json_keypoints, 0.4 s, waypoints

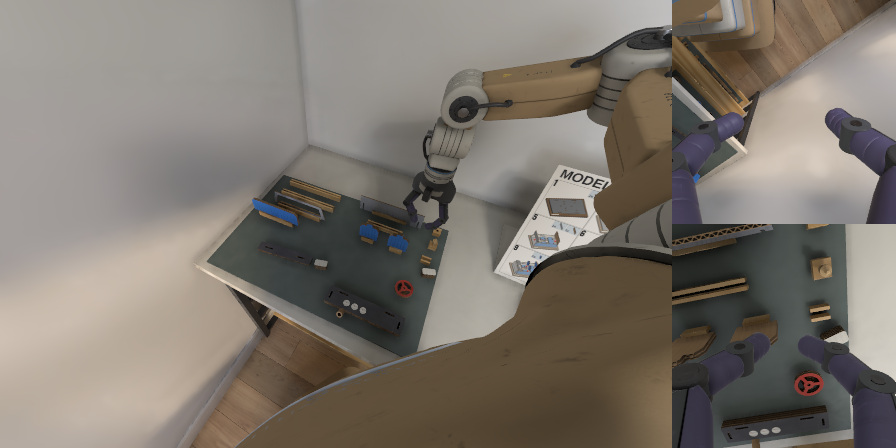R 325 -443 132, -3 0 -100, -94 -34 3, 20, tips 0 -18 146, 0 18 147. L 180 297 503, 0 1 -100, 4 100 1, 60, tips 0 39 146, 0 -38 146. Base. Head -31 52. Camera 80 -41 650, 53 -32 -78, -52 -85 0
{"right": {"points": [328.2, -442.7, 252.3, 343.3, -436.2, 131.8, 306.0, -449.9, 132.9], "thumb": [0.0, -18.2, 146.5], "index": [0.0, 18.0, 146.7]}, "left": {"points": [179.5, 295.6, 623.3, 181.5, 336.3, 503.6, 178.1, 256.7, 503.0], "thumb": [0.0, 38.6, 145.8], "index": [0.0, -37.8, 146.4]}, "base": [0.0, 0.0, 0.000], "head": [-0.549, 0.900]}

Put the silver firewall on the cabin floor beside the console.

{"right": {"points": [390.5, -461.0, 242.2, 404.7, -463.9, 121.5, 367.8, -450.8, 123.2], "thumb": [0.0, -17.9, 146.4], "index": [0.0, 18.4, 146.7]}, "left": {"points": [180.4, 296.4, 623.8, 182.5, 336.1, 503.8, 178.1, 256.6, 503.8], "thumb": [0.0, 38.8, 145.9], "index": [0.0, -38.1, 146.4]}, "base": [-0.1, 0.0, 0.000]}
